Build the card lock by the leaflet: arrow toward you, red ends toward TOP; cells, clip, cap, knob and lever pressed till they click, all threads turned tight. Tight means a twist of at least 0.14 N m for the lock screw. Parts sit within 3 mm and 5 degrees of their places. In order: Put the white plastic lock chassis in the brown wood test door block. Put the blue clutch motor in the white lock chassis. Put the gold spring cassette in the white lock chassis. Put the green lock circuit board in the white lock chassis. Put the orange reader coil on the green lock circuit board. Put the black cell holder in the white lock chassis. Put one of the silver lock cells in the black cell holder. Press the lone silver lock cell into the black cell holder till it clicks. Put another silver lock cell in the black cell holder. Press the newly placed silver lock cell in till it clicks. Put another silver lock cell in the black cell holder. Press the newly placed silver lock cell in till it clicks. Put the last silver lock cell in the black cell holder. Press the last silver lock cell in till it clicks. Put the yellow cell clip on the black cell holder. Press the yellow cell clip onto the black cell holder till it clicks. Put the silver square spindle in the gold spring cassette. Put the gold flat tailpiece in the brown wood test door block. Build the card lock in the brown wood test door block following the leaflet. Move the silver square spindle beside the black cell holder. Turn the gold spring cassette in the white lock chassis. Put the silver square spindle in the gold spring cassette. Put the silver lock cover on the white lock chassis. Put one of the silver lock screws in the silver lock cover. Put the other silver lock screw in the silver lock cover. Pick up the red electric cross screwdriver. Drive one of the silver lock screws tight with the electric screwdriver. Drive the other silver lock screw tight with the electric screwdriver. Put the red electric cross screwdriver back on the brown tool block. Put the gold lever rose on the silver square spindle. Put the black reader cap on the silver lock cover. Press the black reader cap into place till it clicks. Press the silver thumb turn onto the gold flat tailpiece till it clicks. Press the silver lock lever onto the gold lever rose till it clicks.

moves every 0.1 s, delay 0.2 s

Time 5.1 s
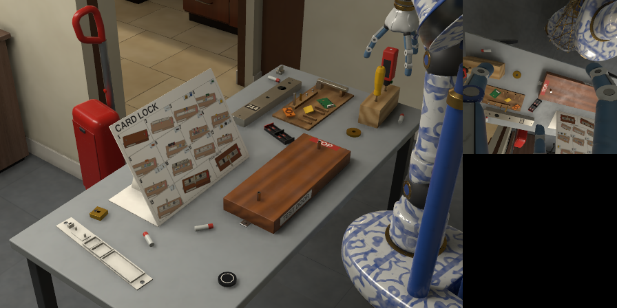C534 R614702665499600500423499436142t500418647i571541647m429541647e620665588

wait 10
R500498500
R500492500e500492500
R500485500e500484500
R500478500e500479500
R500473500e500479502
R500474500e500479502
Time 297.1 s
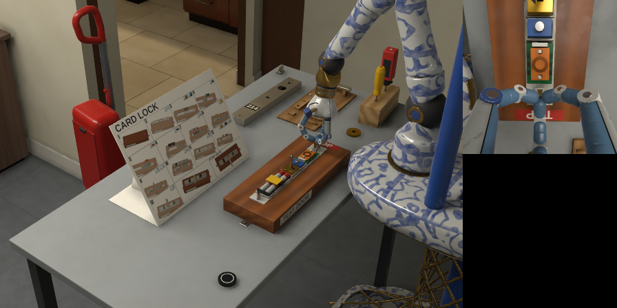C534 R562770662488598482460512591004t500488633i509507633m495503631e606640648

Rt500497500
hold
hold
hold
R500492500
R500486502500502500500
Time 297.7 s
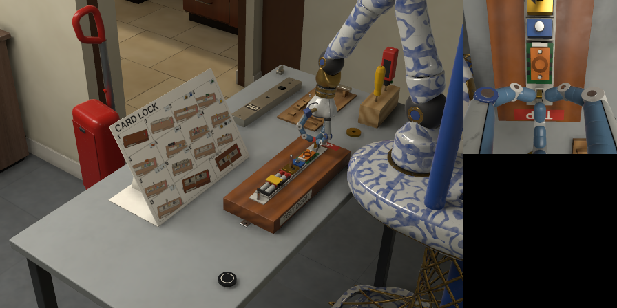C534 R562770662488598482460512591016t500484632i514508633m487508632e606641648

R496489515500508499500m499500500
R490497530501517499500t500497500i502501499m497502500
R486501540501526498500t500492500i507504499m492504500
R486501543502531498500t500487501i511506500m488507501
R486501542502534498500t500485502i515508504m485509504
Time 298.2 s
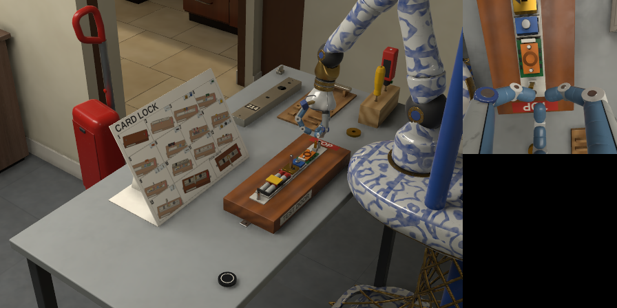C534 R560767671486598484476512596019t500483633i515509632m485508632e606641648

R486501539502535498500t500486508i516509511m484509511
R487501536502536497500t500482513i516509513m484509513
R488501535502535497500t500481511i516509510m484509510
R488501533501535497500t500484505i512507504m488507504
R488501532501535497500t500491501
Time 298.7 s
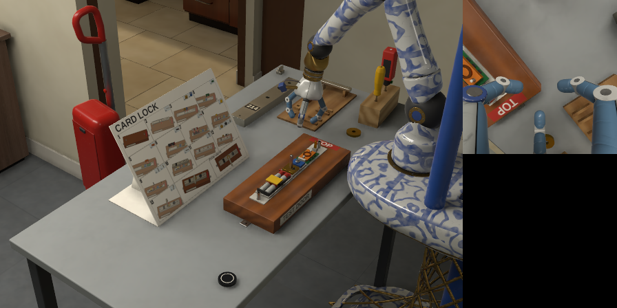C534 R552768693485599497543509590075t500455645i539523645m460523646e597645653

R489501532501535497500
R489501532500535497500
R489501532500535498500
R488501532500535498500
R488501532499535498500
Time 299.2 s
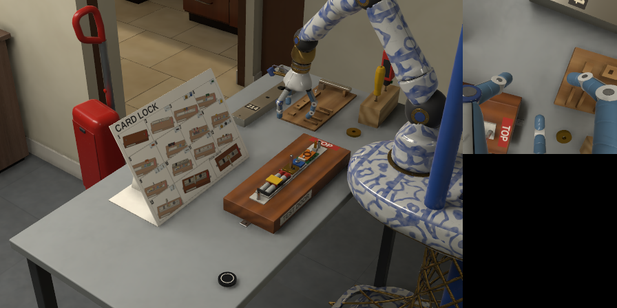C534 R547768709491600503585506552092t500446646i546527646m453527646e585652655

R489502534498535498500
R488502535498534498500
R488502537498534498500
R487502540498535499500
R486504542498534499500
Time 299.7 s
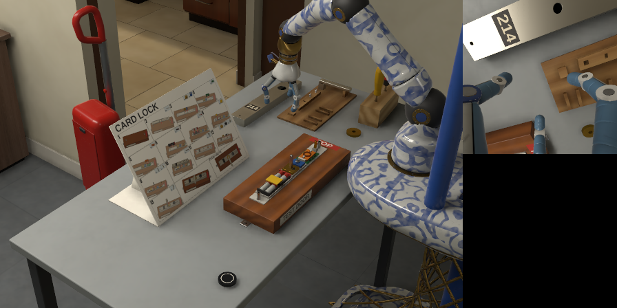C534 R541769727498600503600502492092t500446646i546527646m453527646e573666662

R486506542499531500500
R487509541499527500500
R490513531499518501500
R494517520500509501500
R497512509
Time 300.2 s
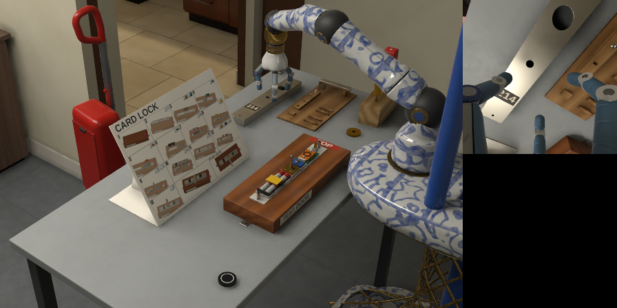C534 R534772747501600500581499441092t500446646i546527646m453527646e568689678

hold
hold
hold
hold
R501507501
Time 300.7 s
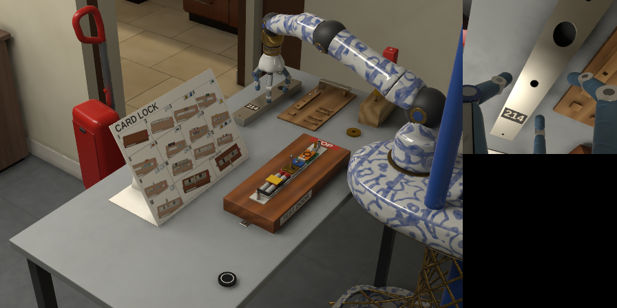C534 R533776751500600500578500438092t500446646i546527646m453527646e569693680

R501515502500499500500
R501519502
R501517501
R501509500
R500503500
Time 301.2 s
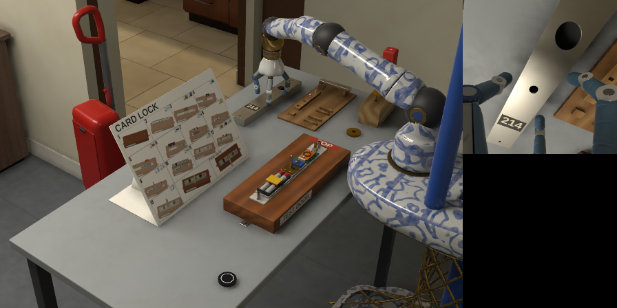C534 R534783752500600500579500438092t500446646i546527646m453527646e568696681

hold
Rt500503500i497498500m503499500
Rt500509500i495497500m508496500
Rt500511499m505497500
Rt500505500i495497500m504497500
Rt500499500i496497500m499500500
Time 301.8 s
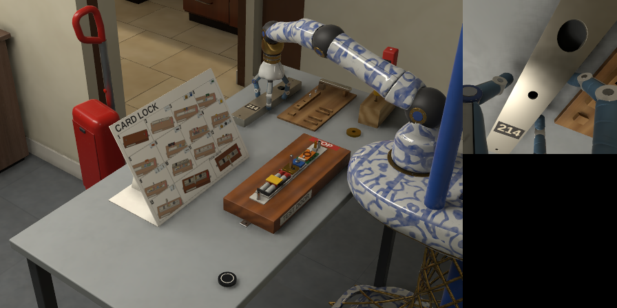C534 R534784752500600500579500438083t500451646i544525646m457525646e568696681

Ri496497500
Ri496497500
Rt500502500i498498500m502498500
Rt500507499i493495499m508495499
Rt500511499i488492498m514492498
Rt500512499i486491498m514491498
R500499500t500515498i487490497m512490498
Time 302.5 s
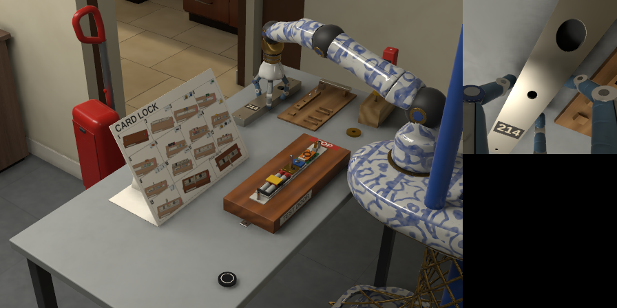C534 R534784752500600500579500438074t500453646i537523646m463523646e568696681

R500497500t500516498i491489498m507490499
R500493500t500514498i495489498
R501488500m504490498
R501484500i497489498m504489498
R500484500
